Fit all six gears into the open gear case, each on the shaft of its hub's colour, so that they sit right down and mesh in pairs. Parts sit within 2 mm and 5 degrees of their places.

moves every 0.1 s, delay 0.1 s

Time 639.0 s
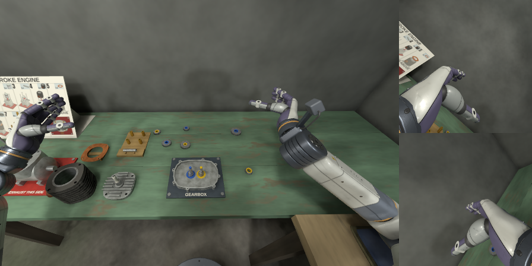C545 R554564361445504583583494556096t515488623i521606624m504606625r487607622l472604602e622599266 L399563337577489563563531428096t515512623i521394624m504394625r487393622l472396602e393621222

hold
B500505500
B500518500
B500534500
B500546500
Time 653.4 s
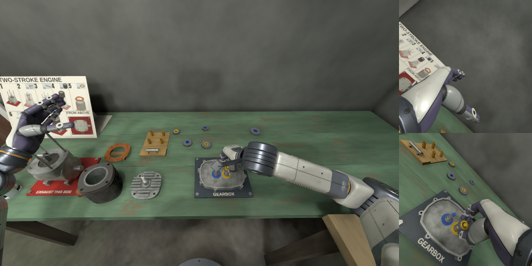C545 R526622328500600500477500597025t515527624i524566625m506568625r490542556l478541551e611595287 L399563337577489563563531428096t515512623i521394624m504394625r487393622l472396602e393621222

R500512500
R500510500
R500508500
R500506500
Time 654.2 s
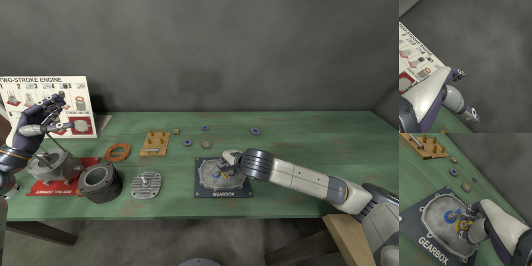C545 R526628328500600500477500597025t516526624i523566625m506567625r490543556l478542551e612597284 L399563337577489563563531428096t515512623i521394624m504394625r487393622l472396602e393621222

Rt500507499i500497500m500496499
Rt499500500i501500500m500500501
Rt500498500i500502500m500502500
Rt500496500i500504500m500504500
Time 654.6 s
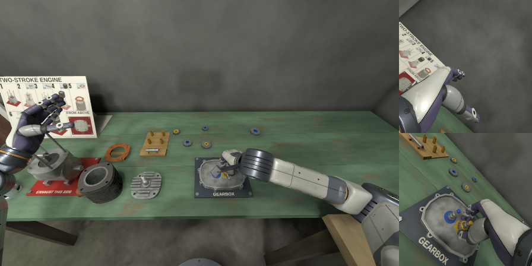C545 R526628328500600500477500597027t515525625i524566625m506568625r490543556l478541551e612597284 L399563337577489563563531428096t515512623i521394624m504394625r487393622l472396602e393621222

hold
hold
Ri500502500m500501500r500498503l500499501
Ri500502500m500501500r500499503l501498505
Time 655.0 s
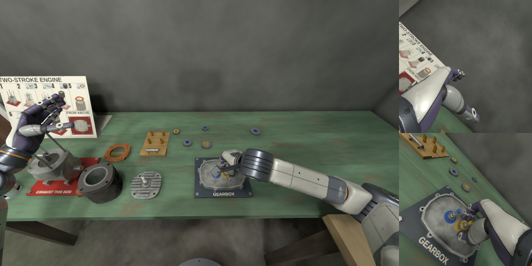C545 R526628328500600500477500597034t515522624i523570625m506571625r490543556l478541551e612597284 L399563337577489563563531428096t515512623i521394624m504394625r487393622l472396602e393621222

R500494500t500497500i500505500m500503500r500498507l500499504
R500484500m500503500r500500504
R501473502501500500500t500489500i500511500m500511500r500500502l500500502e500487511
R504465505502500500500t500487500i500513500m500513500r500500502
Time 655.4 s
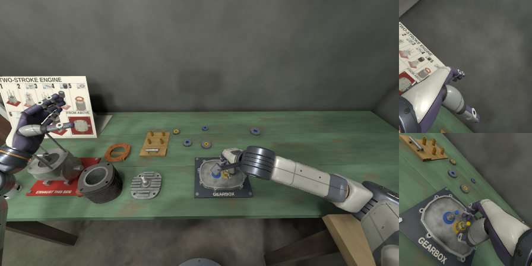C545 R526624328500600500477500597040t515519624i523575625m506574625r490541562l478540556e612597285 L399563337577489563563531428096t515512623i521394624m504394625r487393622l472396602e393621222

R513468514506500499500l501500502
R524479526513500498500r500500502
R531491533518500498500r500500502l501500502
R532500534520500498500
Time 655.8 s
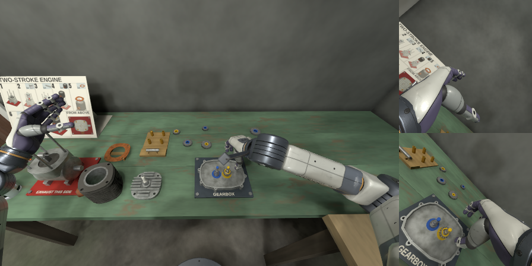C545 R533613336501599513477488597064t515507624i524587625m506586625r490541564l478540558e615590286 L399563337577489563563531428096t515512623i521394624m504394625r487393622l472396602e393621222

R531504532521500498500
R530506532521500498500r500499501l500499501
R532507535520499498500
R535508539517499499500
